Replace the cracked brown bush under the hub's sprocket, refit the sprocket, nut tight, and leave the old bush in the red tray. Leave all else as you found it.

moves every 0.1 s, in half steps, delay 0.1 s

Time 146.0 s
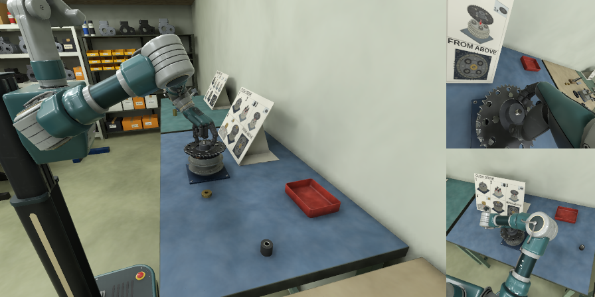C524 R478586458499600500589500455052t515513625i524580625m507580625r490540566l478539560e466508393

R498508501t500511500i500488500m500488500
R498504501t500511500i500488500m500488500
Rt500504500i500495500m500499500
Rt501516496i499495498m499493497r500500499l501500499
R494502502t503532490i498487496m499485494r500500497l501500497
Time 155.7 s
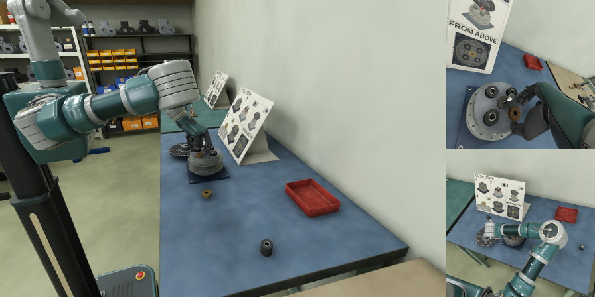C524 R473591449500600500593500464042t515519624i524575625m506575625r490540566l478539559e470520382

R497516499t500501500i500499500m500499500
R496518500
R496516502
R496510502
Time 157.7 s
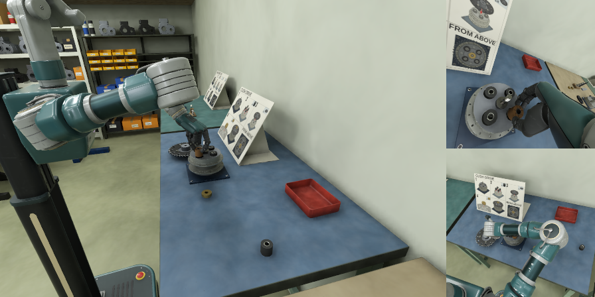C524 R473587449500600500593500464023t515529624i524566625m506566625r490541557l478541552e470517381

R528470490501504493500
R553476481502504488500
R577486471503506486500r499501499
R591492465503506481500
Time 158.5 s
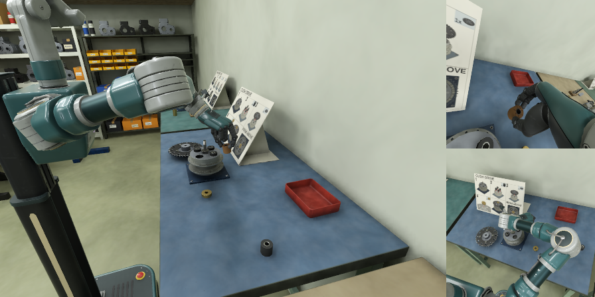C524 R502582439518598503590485459023t515529624i524566625m506566625r490542556l478542551e468517368

R601508461504506479500
R601510461504506479500
R601512462503504477500
R601514462503504477500e502520488
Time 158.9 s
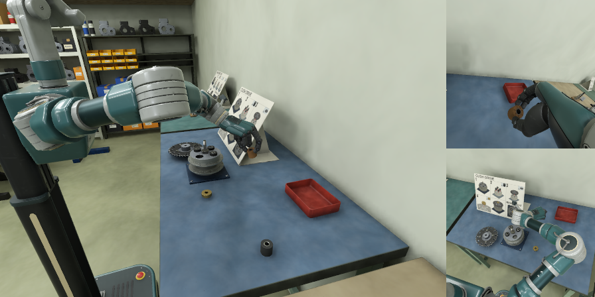C524 R523584431531595504585474455023t515529624i524566625m506566625r490542556l478542551e468521362

R601516462506504478500
R601518462506504478500
R600522463506504478500
R598524464506504478500
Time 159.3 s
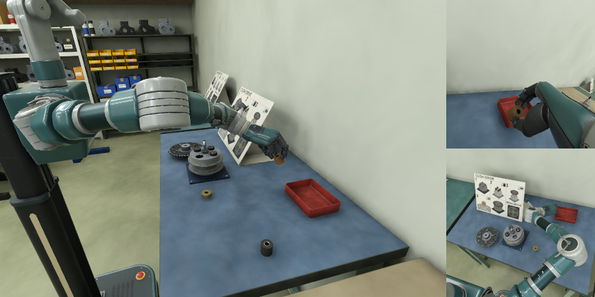C524 R544587423545589506580464452023t515529624i524566625m506566625r490542556l478542551e468526361

R598528464506504480500
R596532465506504480500
R587536469505504482500
R570538476506504484500
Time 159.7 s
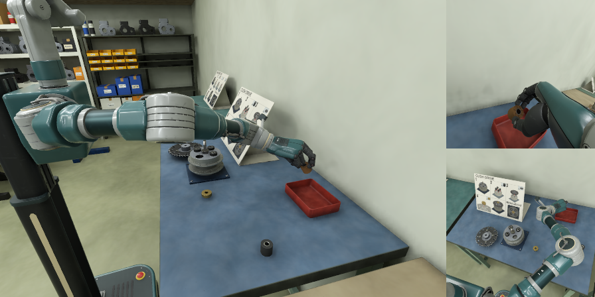C524 R565593415556582508573456448023t515529624i524566625m506566625r490542556l478542551e470534363

R547538484503504488500
R527534492503502492500
R510522498
hold
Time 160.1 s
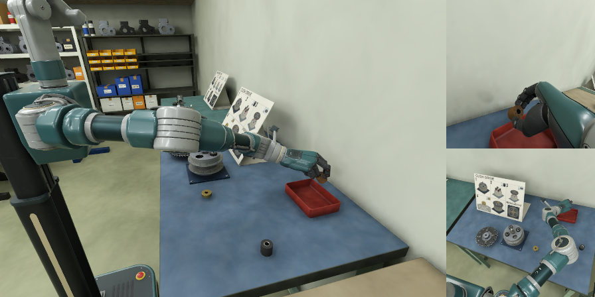C524 R575600412561578509569452445023t515529624i524566625m506566625r490542556l478542551e472541368

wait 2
R497498503
hold
R498498505
hold
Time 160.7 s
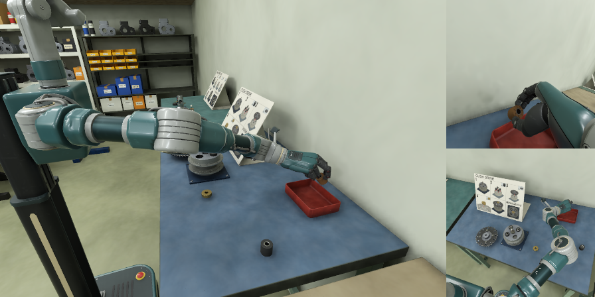C524 R575601412562578509569452445023t515529624i524566625m506566625r490542556l478542551e472542369

Rt501513497m499491496r500501499
hold
hold
R489500485
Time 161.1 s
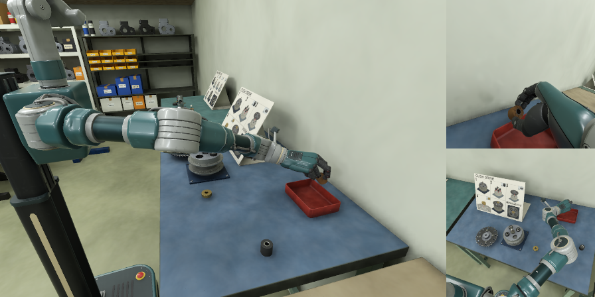C524 R575601412562578509569452445023t515528624i524565625m506566625r490543556l478542551e472543369

R483504466m500493497
R480508454
R482514458
R487522475
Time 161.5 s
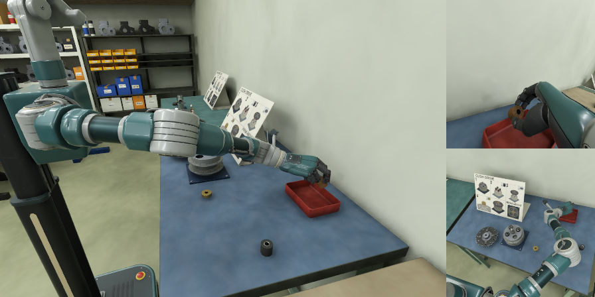C524 R573602407562578509568452445023t515528624i524565625m506565624r490543556l478542551e471542364

R492532491
R496534500
R496530502t501511498i499495499m500495499
R498518501t500504499i500498499m500498499
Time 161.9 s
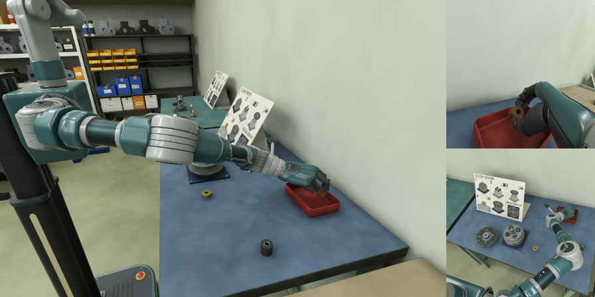C524 R571608404562578509569452445023t515528624i524565625m506565624r490543556l478542551e470545362

R498508501t500499500i500501500m500501500
Rt500499500i500502500m500501500
Rt500499500i500502500m500502500
Rt500498500i500503500m500502500
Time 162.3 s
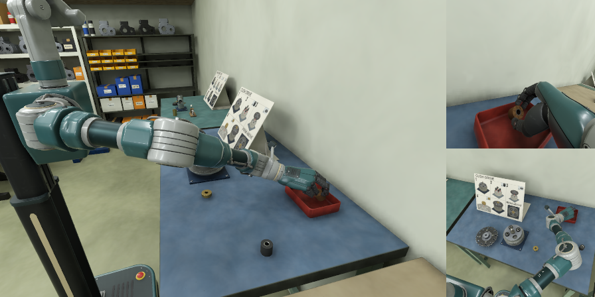C524 R571611403562578509569452445026t515526624i524566625m506567625r490543556l478542551e470547363

Rt500494500i500506500m500506500r500499502l500499501
Rt500491500i500509501m500509501r500497503l500500503
Rr500498506l500499504
Ri500505500r500499504
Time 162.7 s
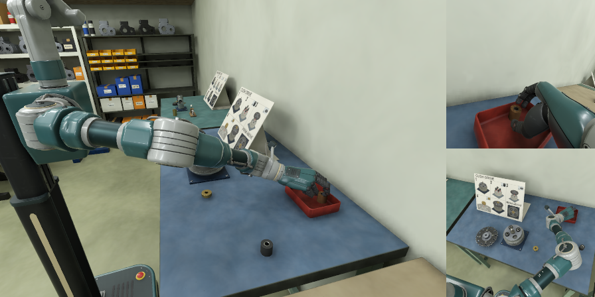C524 R571611403562578509569452445036t515521624i524572625m506572625r490542557l478541552e470547363

R497498499m501502500r500500503l501498505
Rr500500502l501498503
Rr500500502l501499503
Rr500500502
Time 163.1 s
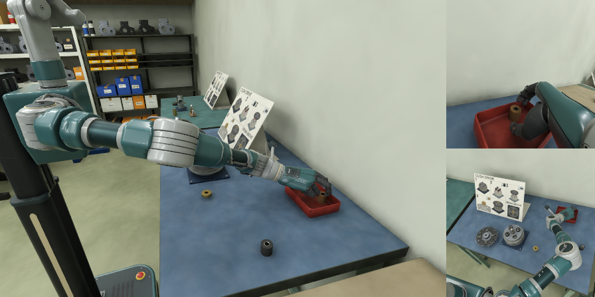C524 R571611403562578509569452445045t515517624i524577625m506577625r490540562l478539558e470547362

Rr500500502l500500502
Rr500500502
R496488500t500503500i499499500m500499500r500500502
R496470500t501508499i499497500m500496499r500501500l501500499e501482497
R496454500t500503500i500499500m500498500r500500501l501500500e499470494
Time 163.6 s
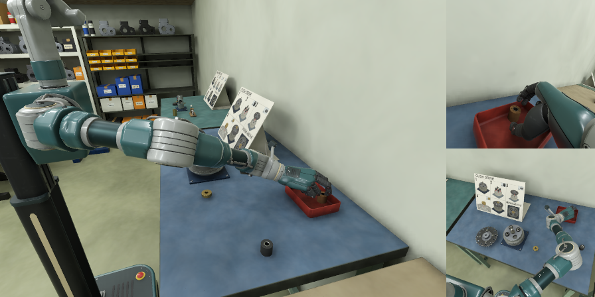C524 R571609403562578509569452445044t515518624i524577625m507577625r490540565l478539560e470546362

R496448500t500499500e497472488
R484452487498498505500e491470474
R464458468495496513500m500501500
R445466443492494521500
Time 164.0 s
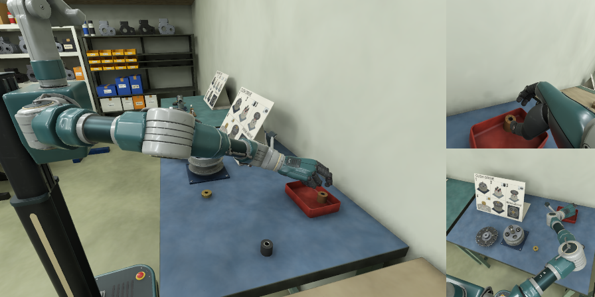C524 R569600401560580509570453446042t515519624i524576625m507575625r490540566l479539560e469540359

R429476426492494527500
R418486418492492532500
R416492417491492534500
R416498417491492534500e435494411
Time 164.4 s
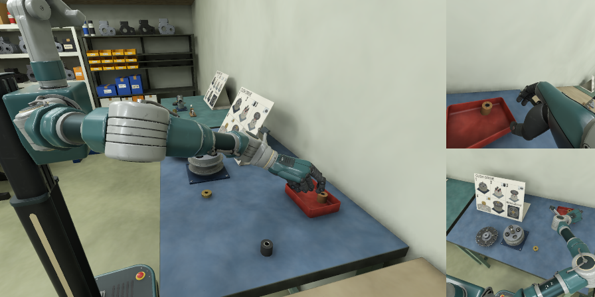C524 R555596386544590507580465452043t515518624i524576625m507576625r490540566l479539560e461532342

R418502416493492534500
R418506416493492534500
R418510416493492534500
R422518421493492534500e434528439
